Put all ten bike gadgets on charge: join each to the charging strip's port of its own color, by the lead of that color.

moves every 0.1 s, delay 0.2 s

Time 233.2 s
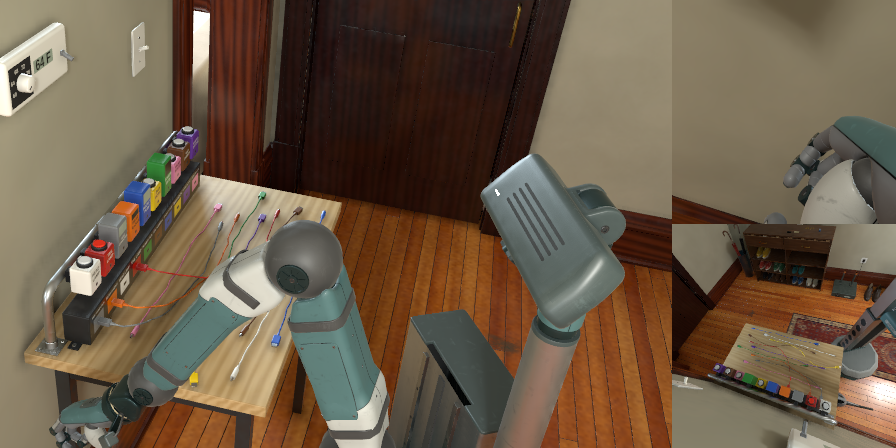C533 R426774470492599485411500545015t517526606i518568608m506543575e507653454

B466497588
B465497589
B465497588
B465497588
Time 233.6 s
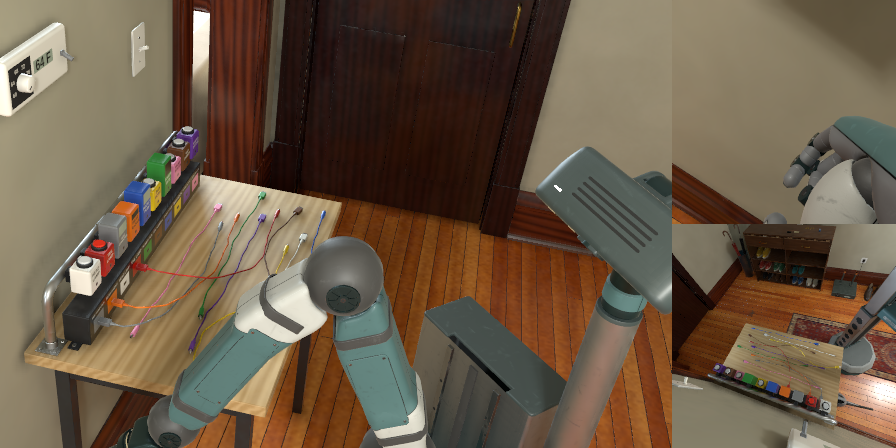C533 R436774447496599484403500524015t517526606i518568608m506543575e519653450

B465497586
B466497583
B468497580
B470497575
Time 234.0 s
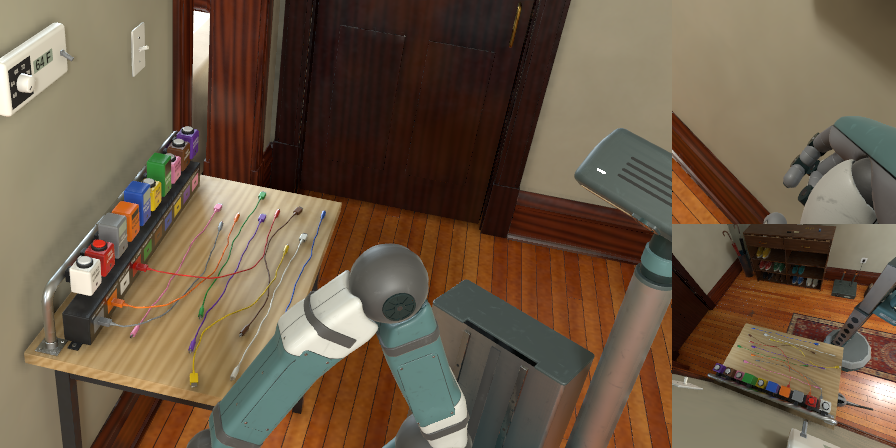C533 R456774423500599483400500496015t517526606i518568608m506543575e533653449

B471498570
B473498564
B476498559
R500501500 B479498554
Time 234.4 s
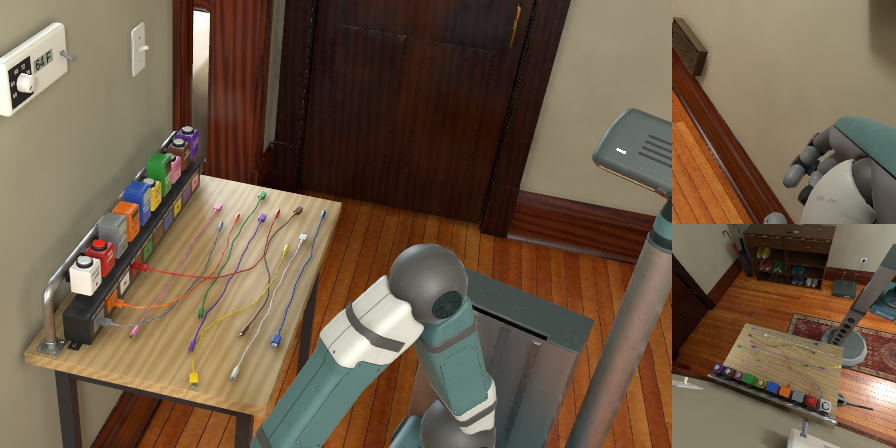C533 R476775409504599484403500475015t517526606i518568608m506543575e545653451

B481499546
B484499538
B487499531
R499502500 B491499524
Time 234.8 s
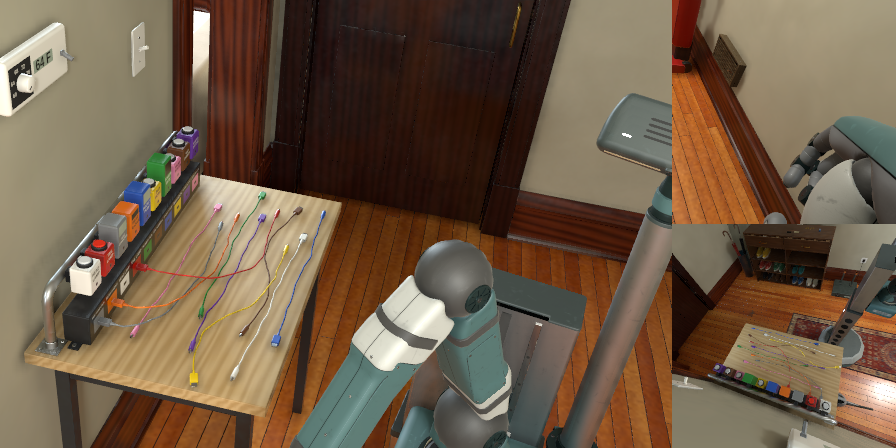C533 R491774402506599485408500461015t517526606i518568608m506543575e554653454

B494499516
hold
B497499502
R500501500 B494499500
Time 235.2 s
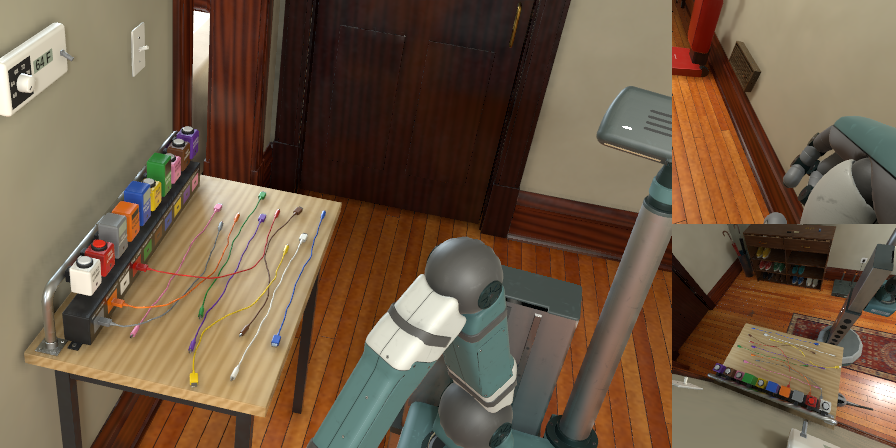C533 R497775400507599485410500456015t517526606i518568608m506543575e558653456

B487499501
B481499500
B475499498
B470499496
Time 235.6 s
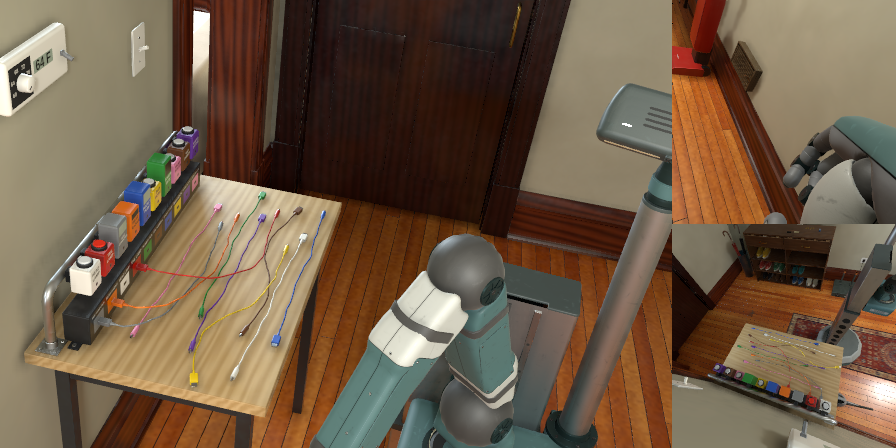C533 R499775403507599485411500455015t517526606i518568608m506543575e559653459

B465500496
B460500496
B455500496
B450500497
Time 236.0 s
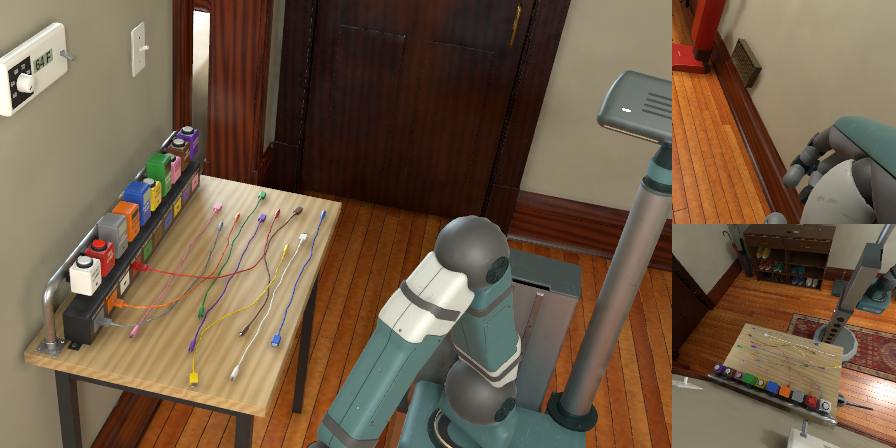C533 R503775415507599485411500454015t517526606i518568608m506543575e562653470

B446500497
B442500498
B438500498
B434501498
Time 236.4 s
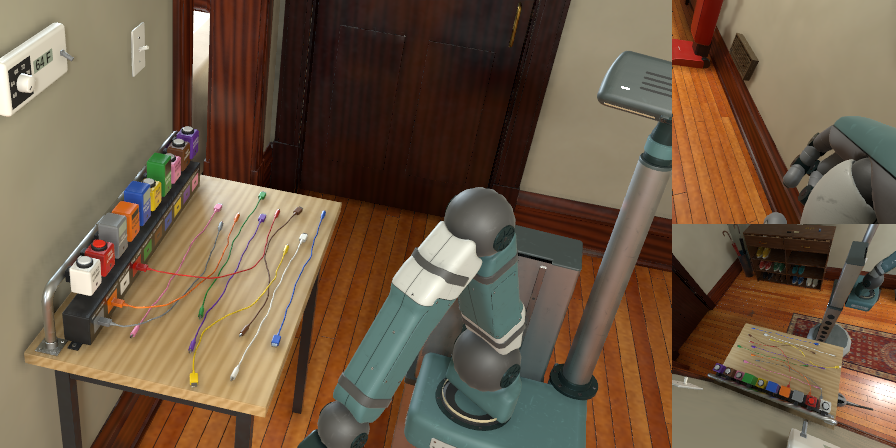C533 R509775435507599485411500454015t517526606i518568608m506543575e568653489

B431501498
B429501500
B427501502
B425501502
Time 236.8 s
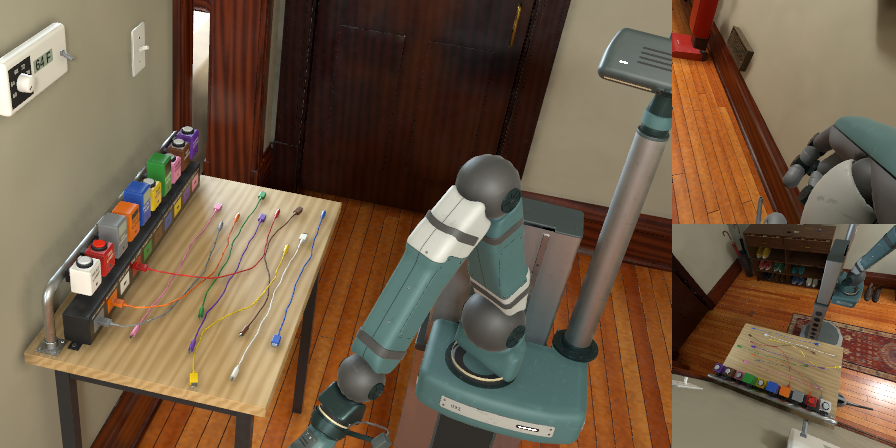C533 R516775461507599485411500454015t517526606i518568608m506543575e575653515

B423501503
B422500503
B422500504
B422500503
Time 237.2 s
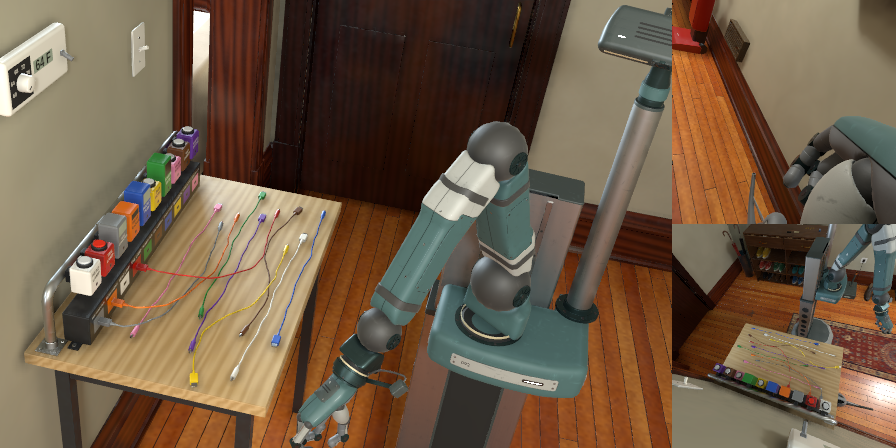C533 R525775491507599485411500454015t517526606i518568608m506543575e584653544

B421500502
B422500503
B423500503
B425500503
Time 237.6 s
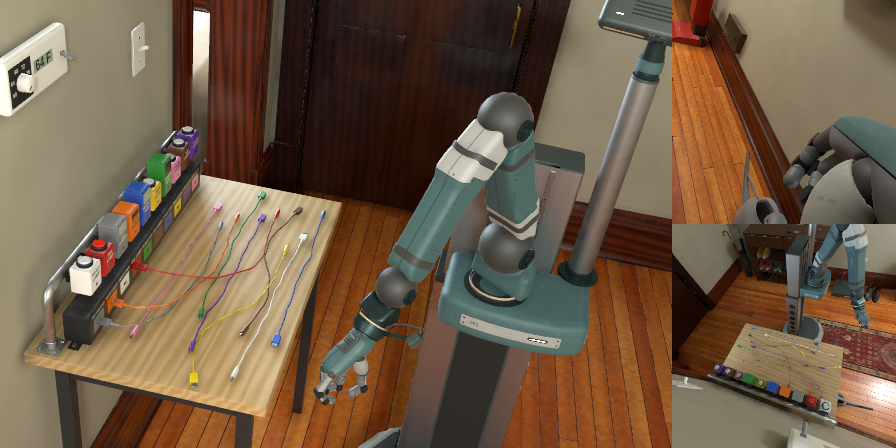C533 R534775521507599485412500453015t517526606i518568608m506543575e592653575

B426500502
B428500502
B432500502
B436500503
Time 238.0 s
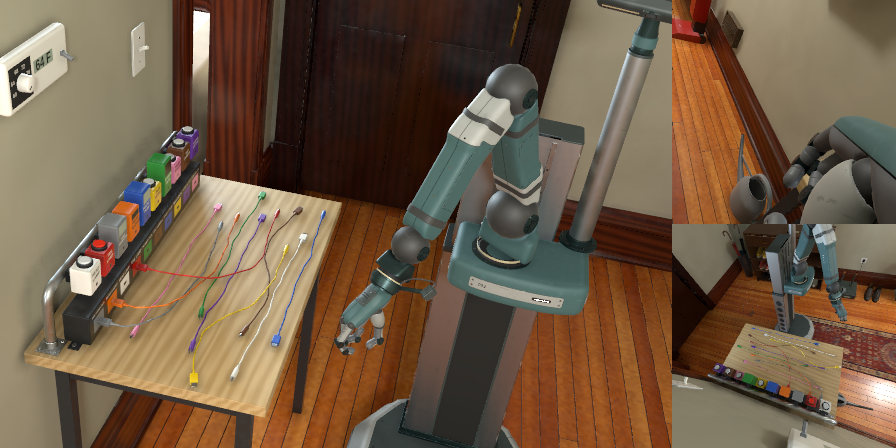C533 R543773555507598484412499453015t517526606i518568608m506543575e600654605

B439500502
B441500502
B446500502
B451500502
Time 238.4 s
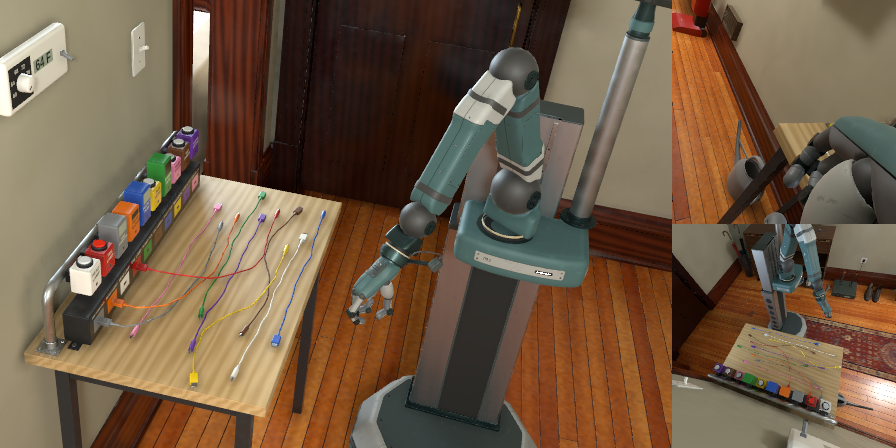C533 R549774578508599485412499452015t517526606i518568608m506543575e606654630

B456500502
B460500500
B465500501
B470500501
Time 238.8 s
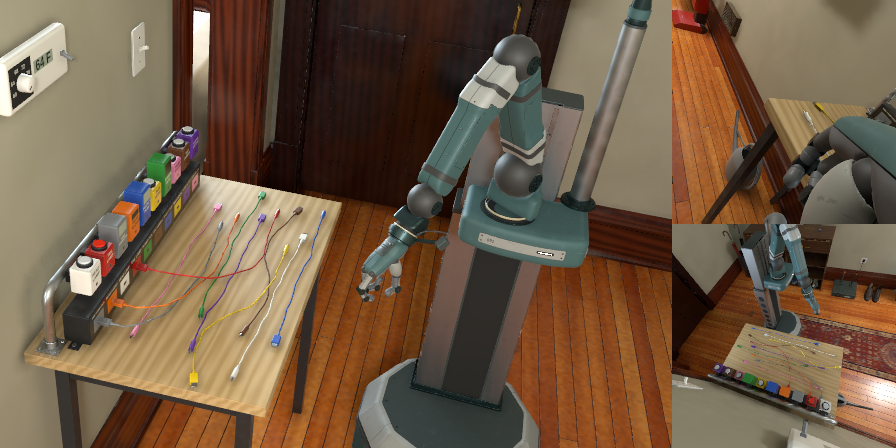C533 R554774596508599485413500451015t517526606i518568608m506543575e612654650

B476500501
B482500501
B487500500
B493500500
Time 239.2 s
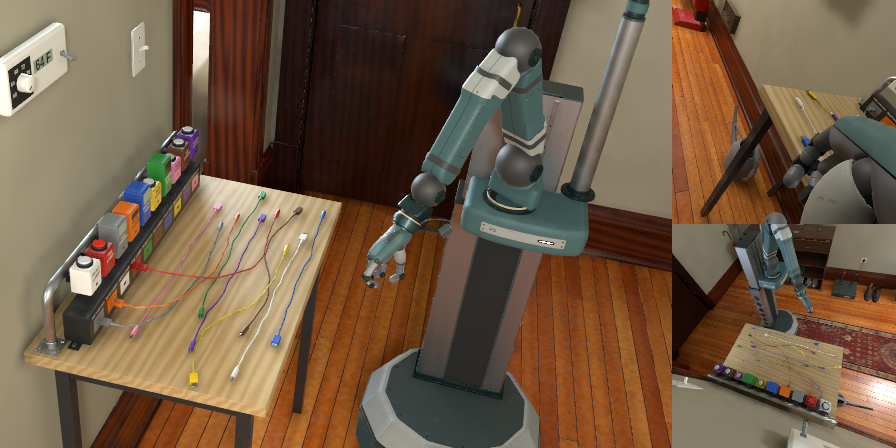C533 R558774608508599485413500451015t517526606i518568608m506543575e615654663

B498500498
B500500493
B500500483
B500500473
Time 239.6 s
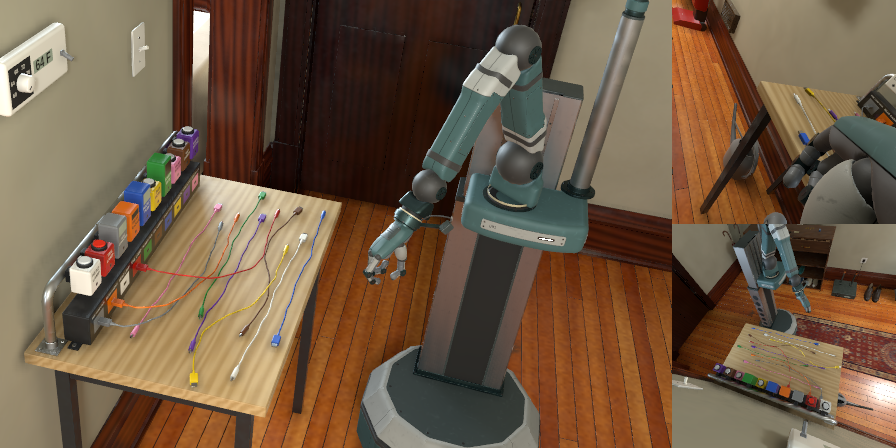C533 R558774610508599485413500451015t517526606i518568608m506543575e616654666

R503501494 B500500464
B500500456
R502501494 B500500447
B500500440
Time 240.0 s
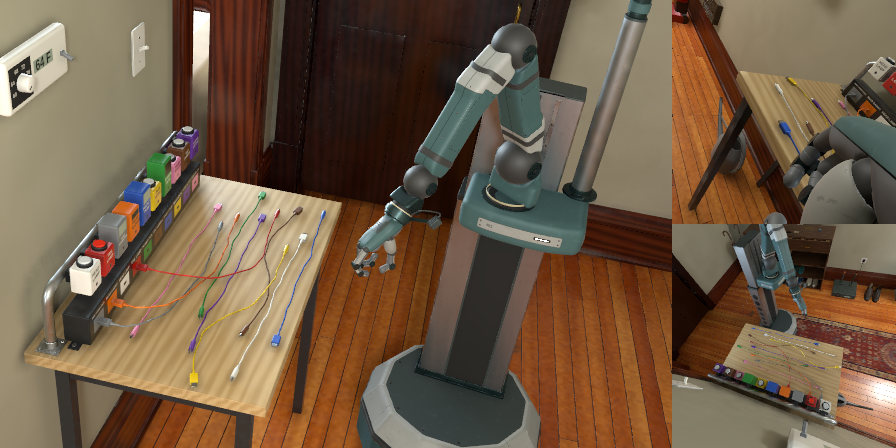C533 R551774617507599484409500459015t517526606i518568608m506543575e613654668

B500500434
B500500428
B500500423
B500501419
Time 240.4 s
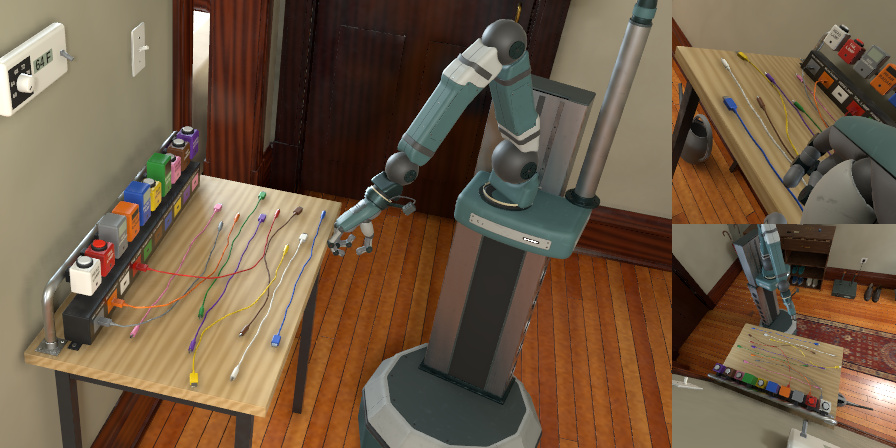C533 R537774635504599484403500475015t517526606i518568608m506543575e608654673

R501502494 B500501416
B502500410
B502500409
B500500411
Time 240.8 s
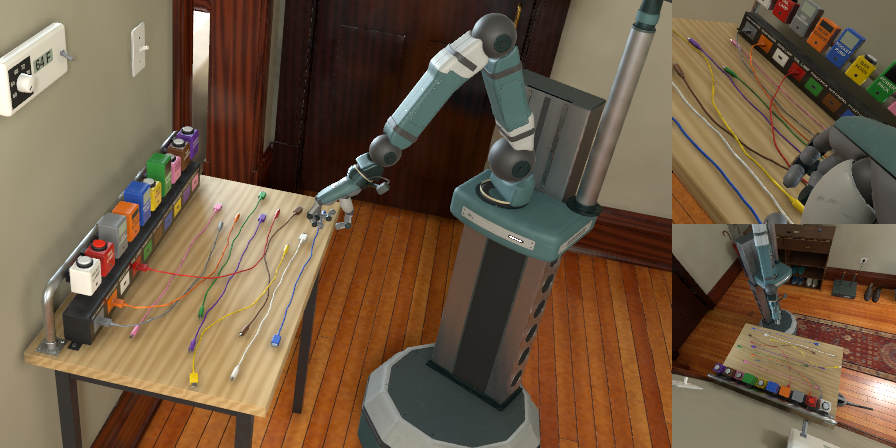C533 R525774662500599483400500498015t517526606i518568608m506543575e603654682

B499501414
B499501416
B499501419
B500501423
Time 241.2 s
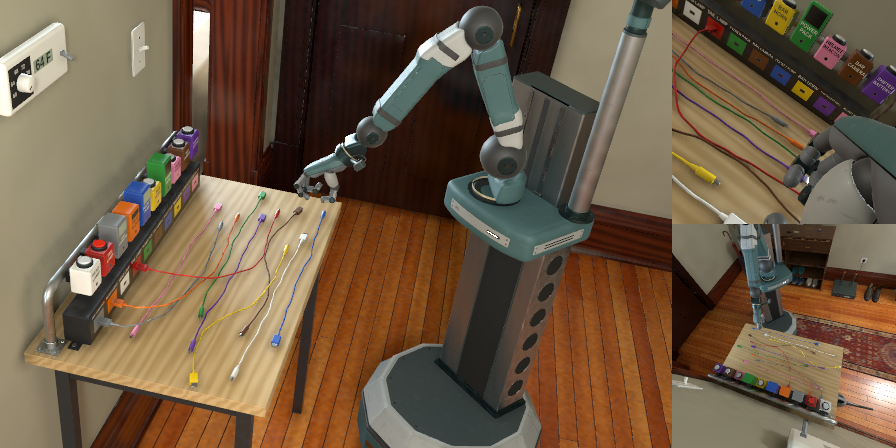C533 R517775693496599483403500523015t517526606i518568608m506543575e600654693

B500501429
B500501435
R499499482 B499501441
B500501449
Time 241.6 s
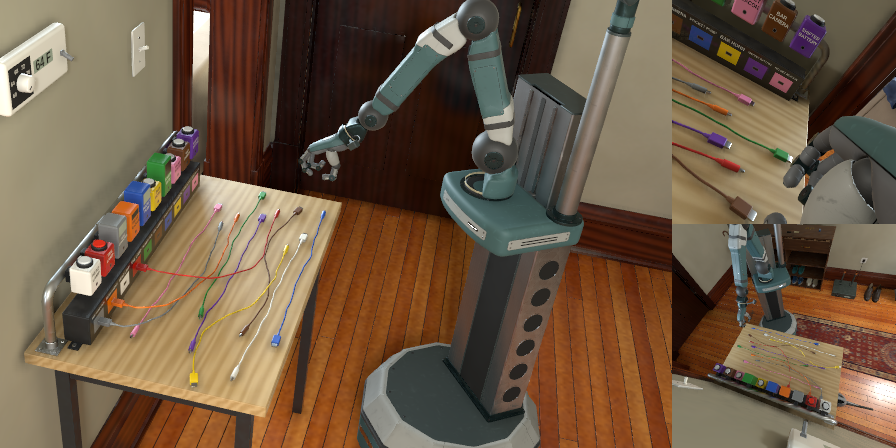C533 R519775722492598484410500543015t517526606i518568608m506543575e603652702

B500501456
R492503488 B501501465
R492503489 B501501474
B501501483
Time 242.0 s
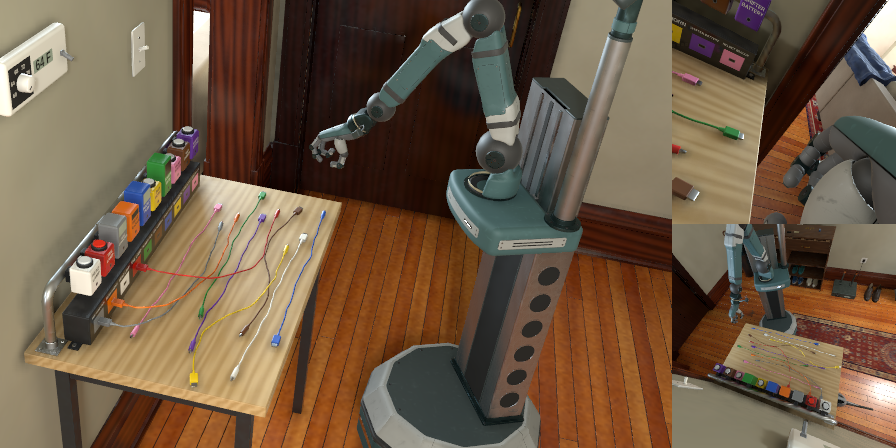C533 R524774737490599486417499556015t517526606i518568608m506543575e603653708

R492503490
R493502490
hold
hold
